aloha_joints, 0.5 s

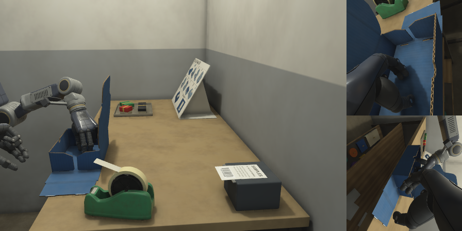R joints 53 5 -19 118 58 -101 -116, 420 -237 92, 71 0 -71, 0 100 0, 46, tips 15 16 124, 23 77 125, 7 77 125, -10 40 66, -22 39 59. L joints -8 32 -9 78 28 -81 -37, 536 6 20, -1 0 -100, -55 83 0, 41, tips 15 -19 124, 24 -74 125, 7 -74 126, -10 -40 66, -21 -39 60. Torso joints 530. Base. Camera 768 -1007 422, 8 96 -27, 100 -9 -1
[-0.144, 0.566, -0.150, 1.363, 0.483, -1.411, -0.641, 0.42, 0.015, -0.019, 0.124, 0.024, -0.074, 0.125, 0.007, -0.074, 0.126, -0.010, -0.040, 0.066, -0.021, -0.039, 0.060, 0.918, 0.089, -0.326, 2.063, 1.006, -1.756, -2.032, 0.48, 0.015, 0.016, 0.124, 0.023, 0.077, 0.125, 0.007, 0.077, 0.125, -0.010, 0.040, 0.066, -0.022, 0.039, 0.059, 0.530, 0.000, 0.000, 0.000]

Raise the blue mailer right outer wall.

[-0.143, 0.549, -0.151, 1.332, 0.486, -1.367, -0.663, 0.42, 0.016, -0.019, 0.125, 0.024, -0.074, 0.125, 0.007, -0.074, 0.126, -0.010, -0.040, 0.066, -0.021, -0.039, 0.060, 0.914, 0.096, -0.329, 2.056, 1.003, -1.752, -2.026, 0.48, 0.015, 0.016, 0.124, 0.023, 0.078, 0.125, 0.007, 0.077, 0.125, -0.010, 0.040, 0.065, -0.022, 0.039, 0.059, 0.530, 0.000, 0.000, 0.000]
